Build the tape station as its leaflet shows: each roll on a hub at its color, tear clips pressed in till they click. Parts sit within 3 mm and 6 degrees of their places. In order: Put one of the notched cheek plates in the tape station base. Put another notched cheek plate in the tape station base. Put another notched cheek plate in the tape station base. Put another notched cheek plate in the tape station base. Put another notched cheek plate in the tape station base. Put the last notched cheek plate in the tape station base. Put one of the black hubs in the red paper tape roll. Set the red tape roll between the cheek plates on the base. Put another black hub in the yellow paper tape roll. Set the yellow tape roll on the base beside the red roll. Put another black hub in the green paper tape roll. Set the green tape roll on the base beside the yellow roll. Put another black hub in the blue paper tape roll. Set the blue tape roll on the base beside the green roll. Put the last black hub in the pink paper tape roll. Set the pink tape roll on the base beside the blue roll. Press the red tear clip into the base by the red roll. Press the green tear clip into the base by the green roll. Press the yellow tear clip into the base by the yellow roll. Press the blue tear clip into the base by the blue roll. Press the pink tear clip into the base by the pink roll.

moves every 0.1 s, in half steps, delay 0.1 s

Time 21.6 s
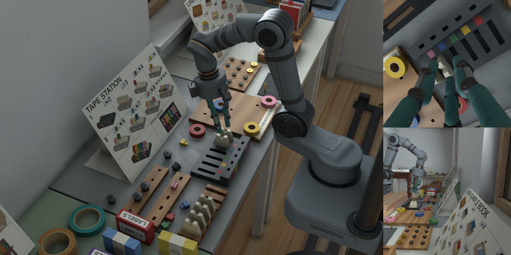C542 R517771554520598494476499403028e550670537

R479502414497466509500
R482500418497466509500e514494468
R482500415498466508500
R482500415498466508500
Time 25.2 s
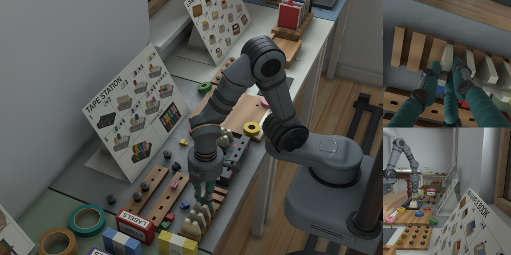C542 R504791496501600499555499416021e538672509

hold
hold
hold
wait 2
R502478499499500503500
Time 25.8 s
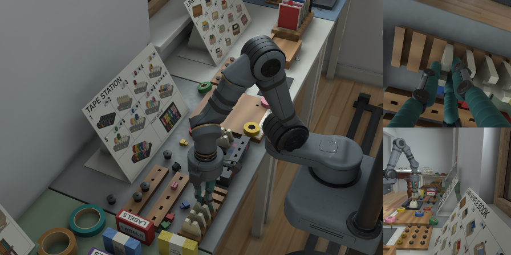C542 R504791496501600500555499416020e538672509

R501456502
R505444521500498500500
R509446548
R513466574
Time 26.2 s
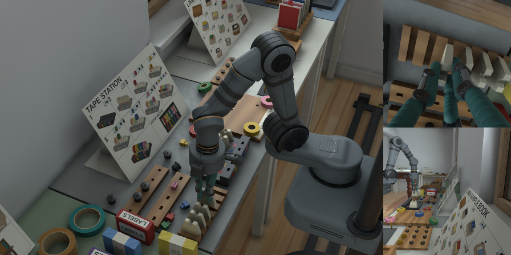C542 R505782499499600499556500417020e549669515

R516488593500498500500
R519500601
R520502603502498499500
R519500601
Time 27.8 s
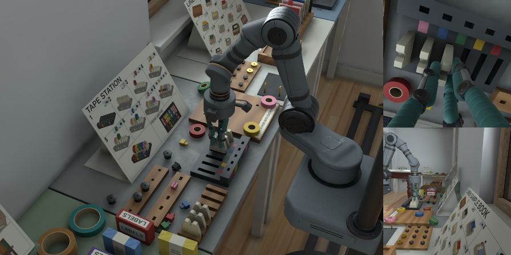C542 R515787557499600500558500419020e554671543

R500504500
R498506501
R500508500
R500514500
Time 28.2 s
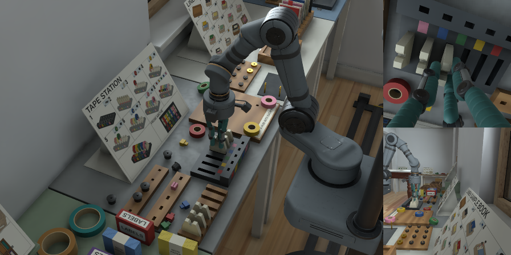C542 R515788557500600500558500419020e552671543

R500516500
R500516500
R502512499
R502506499
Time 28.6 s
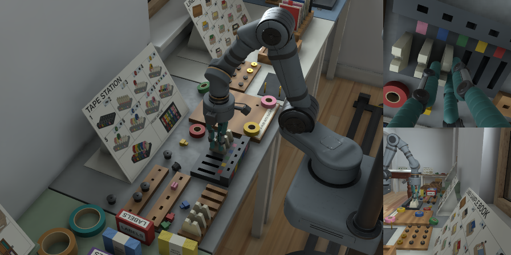C542 R515792557500600500559500419020e550672544

R500502500
hold
hold
R499500498500500500510
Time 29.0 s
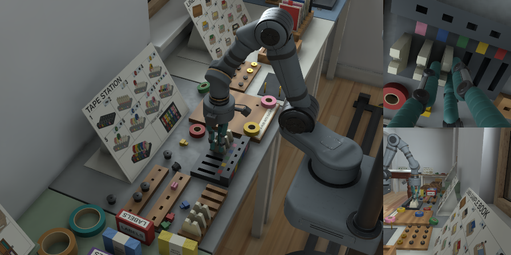C542 R515792557500600500558500419020e549672545

R499500498500500500508
hold
R500496500
R500480500
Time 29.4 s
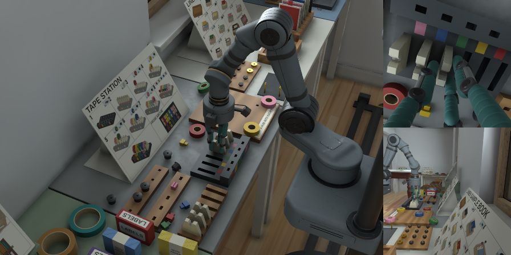C542 R515792557500600500558500419028e550672544

R500462500
R498442494
R496430481
R488452448
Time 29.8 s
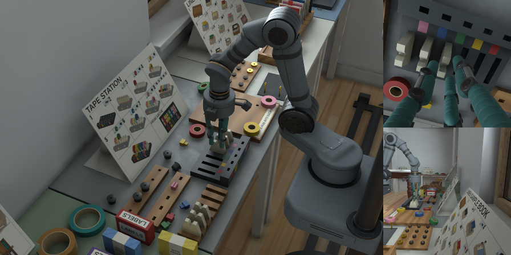C542 R515782556500600500558500419028e558669540

R481482416
R478498401499502498500
R476500399
R479500400
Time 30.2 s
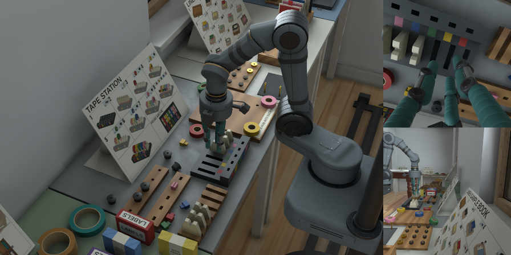C542 R511778537500600500558500418028e557668531

R479500400
R478500401500502500500
R476500402
R478500401
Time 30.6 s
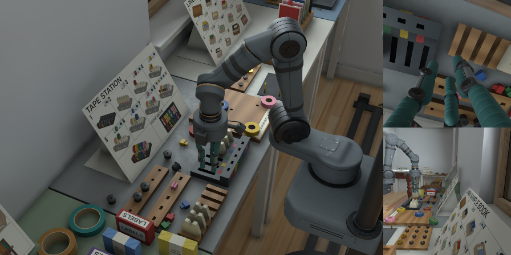C542 R506778515500600501557500418028e552668520

R479502403
R477504404497502502500
R480508412
R488522440
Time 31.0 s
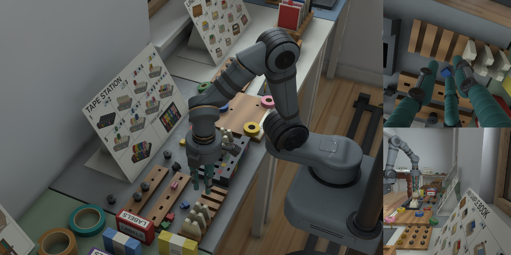C542 R501778494500600500556500417028e545669509

R495532472
R497522492
R500506500
hold
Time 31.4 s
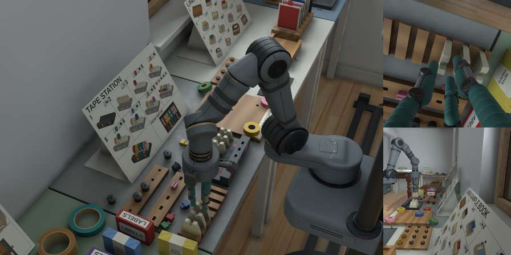C542 R500783488500600500556500417028e541671506

R501500502500500500500
hold
R500506500
R500512500500502500500
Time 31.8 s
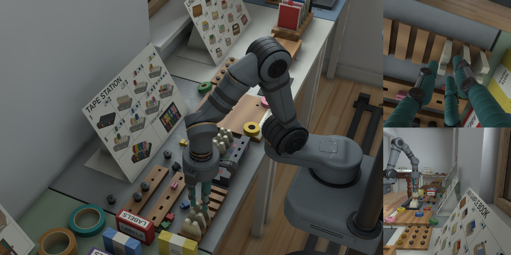C542 R500783488500600499556500417028e541671506

R500522500
R500528500
R500528500
R500522500
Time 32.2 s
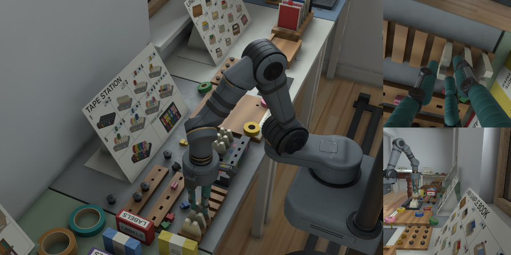C542 R500789488500600500555500417028e537672504

R500514500
R500506500
hold
R500502500
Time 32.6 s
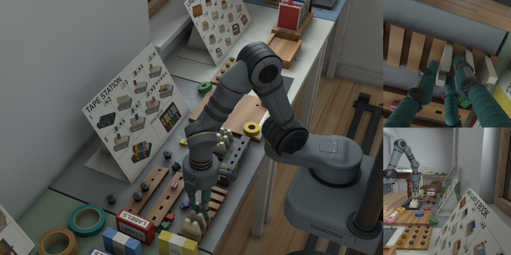C542 R500791488500600500555500417028e536673504

R498500501500500500494
hold
R500500500
hold
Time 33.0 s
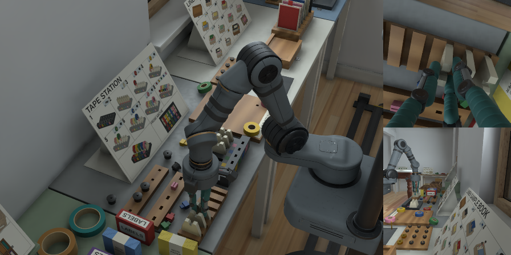C542 R500791488500600500555500417022e535673504

hold
R500500500500500500490
hold
hold
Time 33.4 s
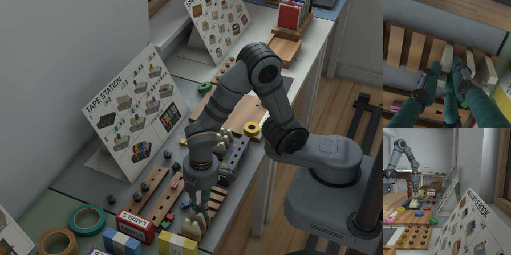C542 R500791488500600500555500417021e535673504

hold
hold
hold
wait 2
R500476500
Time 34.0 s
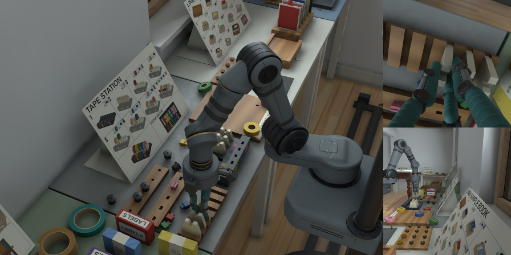C542 R500791488500600500555500417020e535673504

R503456508498500501500
R508464543
R515484582500498500500
R519494601
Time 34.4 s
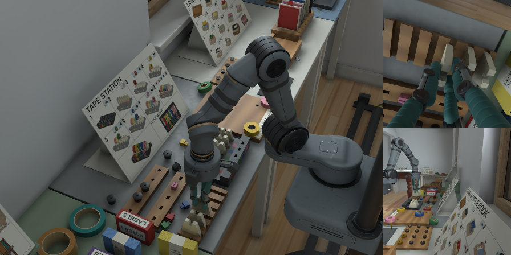C542 R501785494499600499556500417020e543670512

R521498604502498499500
R523500603
R521500604502498499500
R520500606
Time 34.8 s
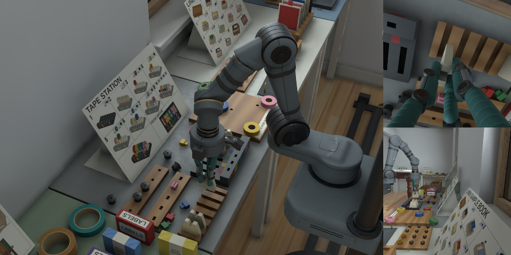C542 R506784517499600499557500418020e549669525

R520500606502498499500
R521500604
R519502597
R513512571503498501500
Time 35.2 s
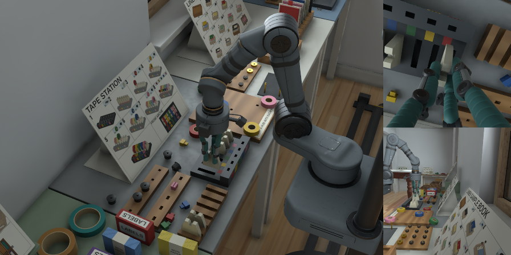C542 R510784541500600499558499419020e553670536

R510520542
R504514517
R501504504
hold
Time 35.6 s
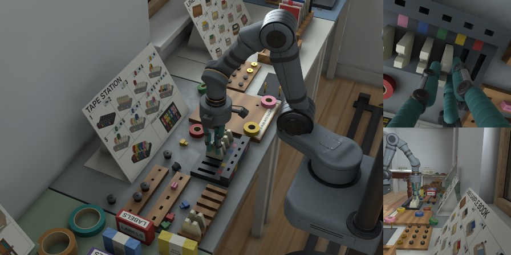C542 R512787549500600500559500419020e552670539

hold
R499502498
R499506498
R500508500
R500510500
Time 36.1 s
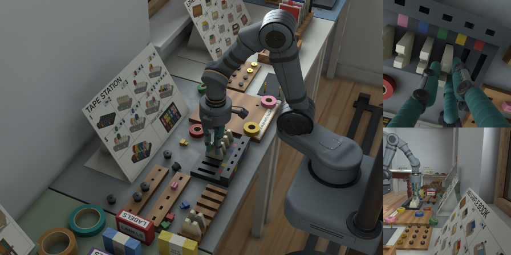C542 R512788549500600500559500419020e550671539

R500512500
R500516500
R500516500
R500514500
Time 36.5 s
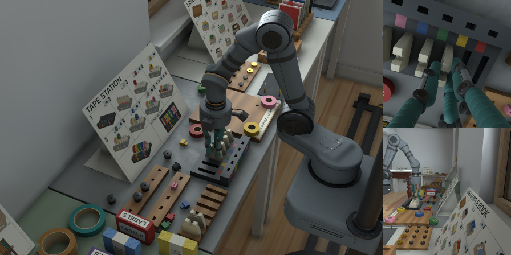C542 R512792549500600500559500419020e548672540

hold
hold
hold
R499500498500500500510
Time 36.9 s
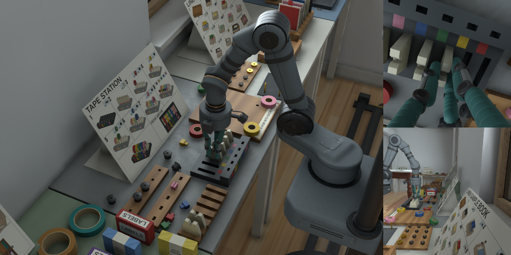C542 R512792549500600500559500419020e547672540

R499500498500500500508
hold
R500496500
R500482500
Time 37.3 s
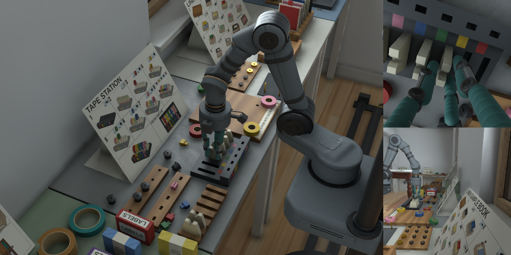C542 R512792549500600500559500419028e547672540

R499462498
R498440494
R495430482
R488452448
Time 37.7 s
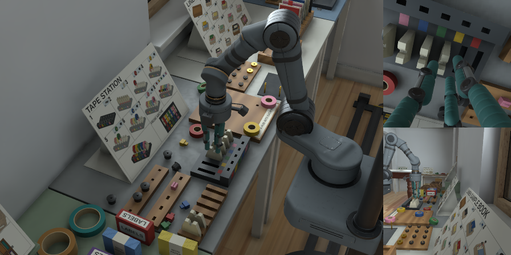C542 R511780547499600500559500419028e556669536

R481480416499502498500
R478496401
R476500399
R478500401500502500500
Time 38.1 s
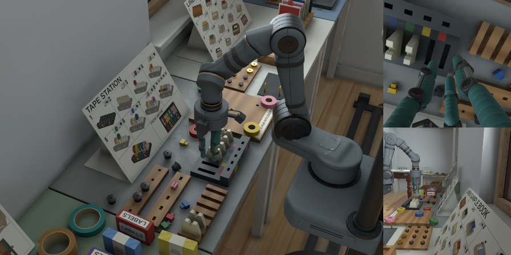C542 R507778527500600500558500418028e554668527

R478500401
R476500399
R478500401
R479500403497502499500
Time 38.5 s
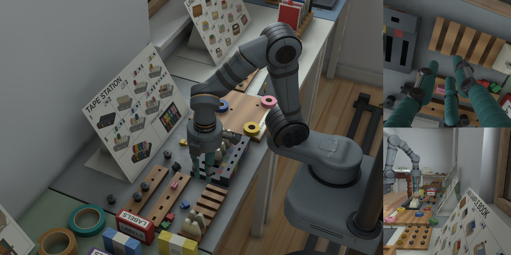C542 R501778502500600500557500418028e548669516

R476500402
R477504404
R480510412498502501500
R487522439
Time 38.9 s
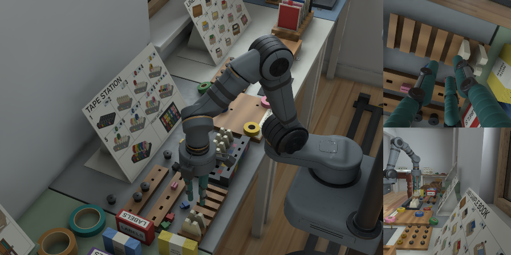C542 R497779484501600500556500417028e540671504

R493532473
R498522494
R500508500
hold
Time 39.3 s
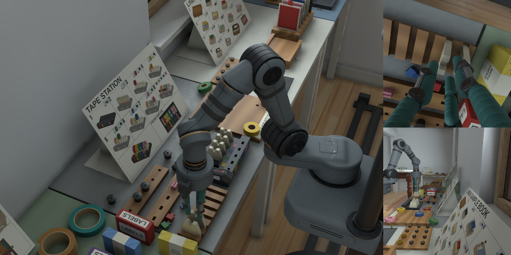C542 R497783480500600500555500417028e537672501

hold
R498504501
R498512501
R500522500501500502500
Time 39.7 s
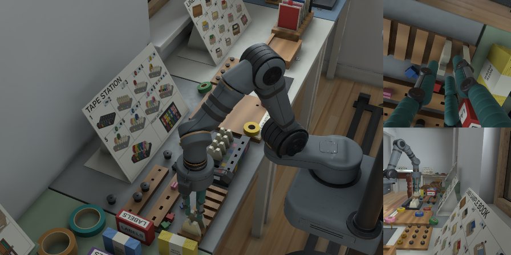C542 R496784480500600499555499417028e536672501

R500528500
R500528500
R500524500
R500514500
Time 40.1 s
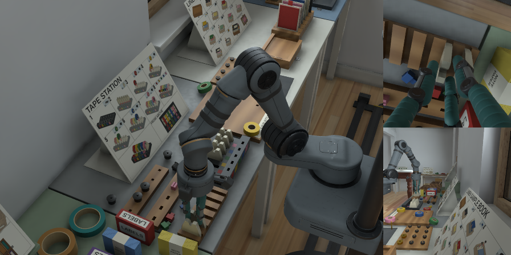C542 R496790480499600500555500417028e533674499

R501506502
hold
hold
hold
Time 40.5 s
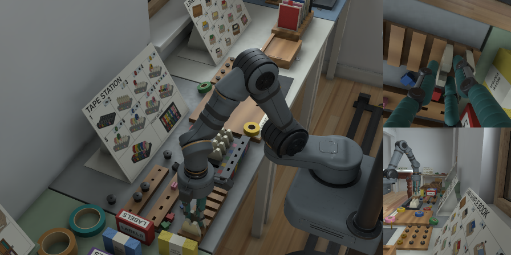C542 R496791480499600500555500417028e533674499

R500500500500500500494
hold
hold
hold
R500500500500500500490
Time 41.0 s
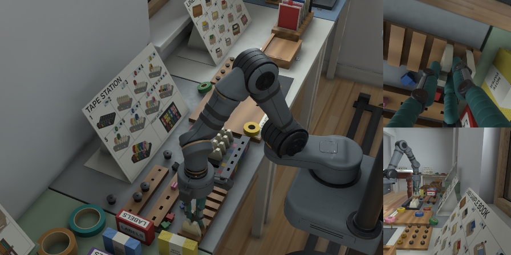C542 R496791480499600500555500417022e533674499

hold
hold
hold
hold
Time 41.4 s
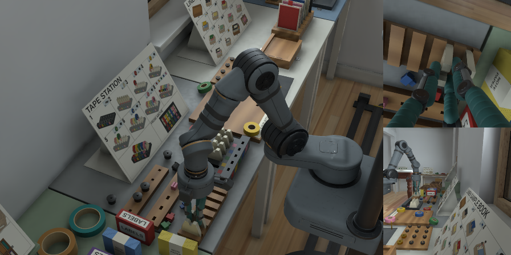C542 R496791480499600500555500417020e533674499

hold
hold
hold
R500478500
R502458506499500498500
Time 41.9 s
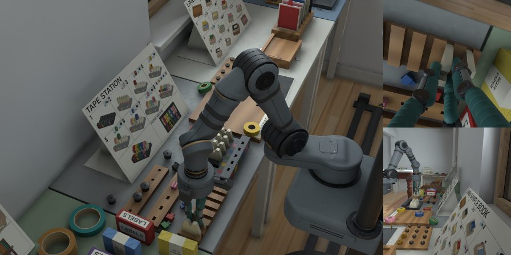C542 R496789480499600500555500417020e534673499

R510464542
R515482582500498500500
R520494603
R521498604
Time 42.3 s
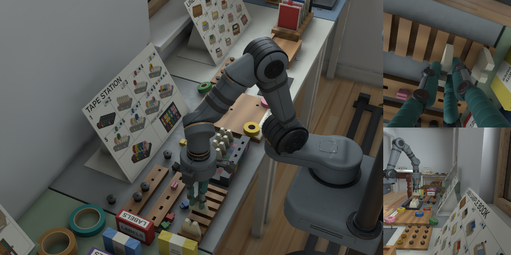C542 R500784498499600499556500417020e541670511

R520500603502498499500
R520500603
R521500604502498499500
R521500604502498499500
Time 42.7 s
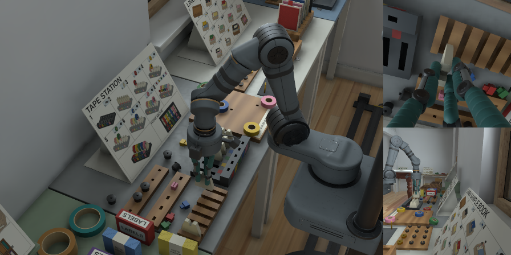C542 R504784519499600499557499418020e547670523

R521500604502498499500
R520502598
R513512571
R507520541
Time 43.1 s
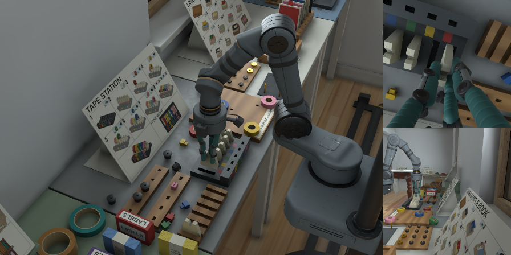C542 R508786540500600499558499419020e550670534

R504516517
hold
R500498500
hold
